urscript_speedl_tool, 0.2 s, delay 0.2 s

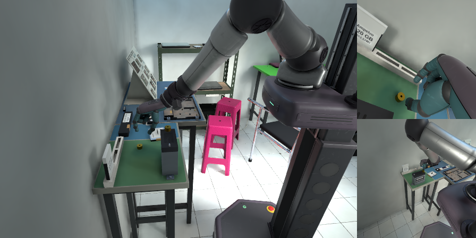R -130 411 686, -25 97 0, -97 -25 -2, 19, tips 15 23 125, 15 70 125, 7 44 74, -10 40 66, -21 39 59. Base. Camera 502, 0 47 88, 100 -1 0

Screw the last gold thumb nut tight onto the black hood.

speedl(in_tool([-0.011, 0.008, 0.076, 0.05, 0.00, -0.18]), a=5)
rq_move(205)
set_thumb([0.000, 0.000, 0.000])
set_index([0.000, 0.000, 0.000])
set_middle([0.000, 0.000, 0.000])
set_ring([0.000, 0.000, 0.000])
set_little([0.000, 0.000, 0.000])
set_base([0.000, 0.000, 0.00])
